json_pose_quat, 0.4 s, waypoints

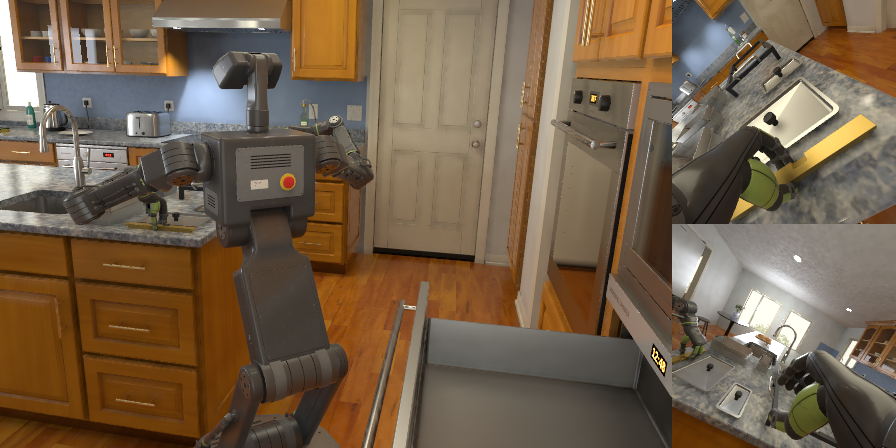R 561 -337 1171, 24 55 -80, 57 58 58, 34, tips 15 22 124, 21 71 126, 4 72 125, -12 72 121, -27 74 109. L 521 173 930, -1 0 -100, -75 66 1, 20, tips 15 -27 125, 23 -61 125, 6 -61 125, -10 -40 63, -21 -39 56. Base. Camera -1457 618 1487, 83 -49 -27, -51 -86 2
{"right": {"position": [0.561, -0.337, 1.171], "rotation": [0.020, 0.327, 0.889, 0.318], "gripper": 0.034, "thumb": [0.015, 0.022, 0.124], "index": [0.021, 0.071, 0.126], "middle": [0.004, 0.072, 0.125], "ring": [-0.012, 0.072, 0.121], "little": [-0.027, 0.074, 0.109]}, "left": {"position": [0.521, 0.173, 0.930], "rotation": [0.001, 0.410, -0.912, -0.003], "gripper": 0.020, "thumb": [0.015, -0.027, 0.125], "index": [0.023, -0.061, 0.125], "middle": [0.006, -0.061, 0.125], "ring": [-0.010, -0.040, 0.063], "little": [-0.021, -0.039, 0.056]}, "base": [0.000, 0.000, 0.000]}

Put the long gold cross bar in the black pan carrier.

{"right": {"position": [0.560, -0.337, 1.171], "rotation": [0.021, 0.329, 0.889, 0.317], "middle": [0.005, 0.072, 0.125]}, "left": {"position": [0.518, 0.169, 0.955], "rotation": [0.001, 0.406, -0.914, 0.004], "gripper": 0.005, "thumb": [0.016, -0.038, 0.122], "index": [0.023, -0.057, 0.124], "middle": [0.006, -0.057, 0.123], "ring": [-0.010, -0.040, 0.059], "little": [-0.021, -0.039, 0.054]}, "base": [0.000, 0.000, 0.001]}
